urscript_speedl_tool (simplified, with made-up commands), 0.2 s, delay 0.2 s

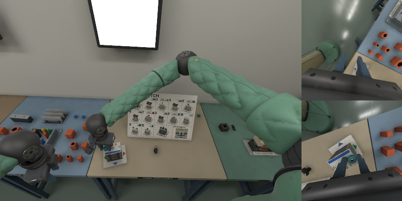R -202 689 353, 0 100 0, -100 0 8, 33. L -341 579 189, 0 100 0, -25 0 97, 33. Base. Camera 1681, 4 69 73, 100 -5 0

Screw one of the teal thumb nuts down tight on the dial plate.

right: speedl(in_tool([0.000, 0.002, 0.001, 0.01, -0.01, -2.12]), a=5)
right: rq_move(180)
left: speedl(in_tool([0.000, 0.000, 0.000, 0.00, 0.00, 0.00]), a=5)
left: rq_move(178)
set_base([0.000, 0.000, 0.00])
